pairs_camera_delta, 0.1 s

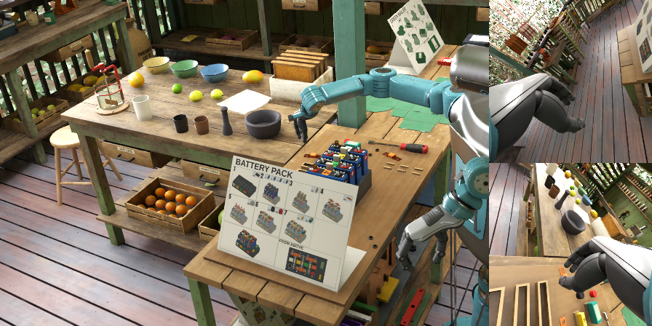R 210 -93 2117, 13 85 51, -27 -47 84, 20, tips 15 29 124, 21 64 125, 4 64 126. L 372 203 1214, 12 85 51, 99 -17 4, 43, tips 15 -18 125, 21 -76 126, 5 -76 126. Base. Camera 2036, -12 -85 -51

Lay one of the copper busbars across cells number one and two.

R: position x=+19 y=+1 z=+42 rotation rx=+2.6 ry=+14.3 rz=+8.9 grip=-1 thumb thumb_x=+0 thumb_y=+0 thumb_z=+0 index index_x=+0 index_y=-1 index_z=+0 middle middle_x=+0 middle_y=+0 middle_z=+0 | L: position x=+0 y=+0 z=+0 grip=-1 thumb thumb_x=+0 thumb_y=+0 thumb_z=+0 index index_x=+0 index_y=+0 index_z=+0 | base forward=+0 left=+0 turn_left=+0.0
